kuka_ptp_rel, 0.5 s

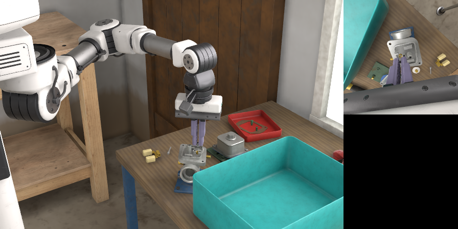R joints -43 94 83 125 82 95 49, 605 -131 133, -1 1 -100, -75 66 2, 5. Torso joints 620. Base. Camera 25 -997 758, 44 76 -47, 86 -52 -3

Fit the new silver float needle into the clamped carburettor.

PTP_REL {A1 -0.03, A2 -0.44, A3 0.79, A4 0.37, A5 0.73, A6 -0.40, A7 0.04}
GRIP(5.1)
